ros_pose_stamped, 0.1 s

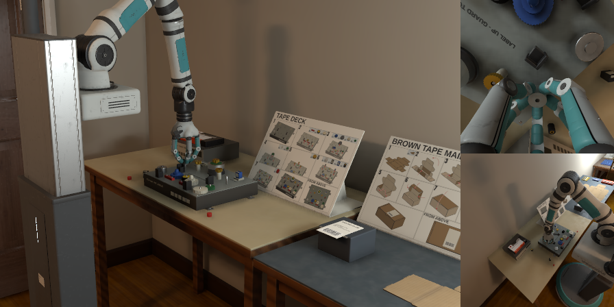R 451 77 886, 0 0 -100, 25 97 0, 22, tips 0 -17 147, 17 -5 146, 11 16 146, -12 17 146, -18 -5 146. Base. Camera -733 -1685 1484, 60 75 -26, 78 -62 0
pose: {position: {x: 0.4514, y: 0.0773, z: 0.8865}, orientation: {x: 0.127, y: 0.992, z: -0.001, w: 0.000}}
gripper: {position: 0.0222}
thumb: {thumb_x: 0.0000, thumb_y: -0.0174, thumb_z: 0.1466}
index: {index_x: 0.0172, index_y: -0.0051, index_z: 0.1461}
middle: {middle_x: 0.0109, middle_y: 0.0158, middle_z: 0.1460}
ring: {ring_x: -0.0121, ring_y: 0.0168, ring_z: 0.1463}
little: {little_x: -0.0178, little_y: -0.0054, little_z: 0.1463}
base: {forward: 0.0000, left: 0.0000, turn_left: 0.000}

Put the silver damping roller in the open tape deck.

pose: {position: {x: 0.4517, y: 0.0774, z: 0.8806}, orientation: {x: 0.127, y: 0.992, z: 0.000, w: 0.000}}
gripper: {position: 0.0077}
thumb: {thumb_x: 0.0000, thumb_y: -0.0075, thumb_z: 0.1414}
index: {index_x: 0.0050, index_y: 0.0005, index_z: 0.1391}
middle: {middle_x: 0.0029, middle_y: 0.0044, middle_z: 0.1386}
ring: {ring_x: -0.0034, ring_y: 0.0045, ring_z: 0.1389}
little: {little_x: -0.0046, little_y: -0.0018, little_z: 0.1391}
base: {forward: -0.0001, left: 0.0000, turn_left: 0.000}
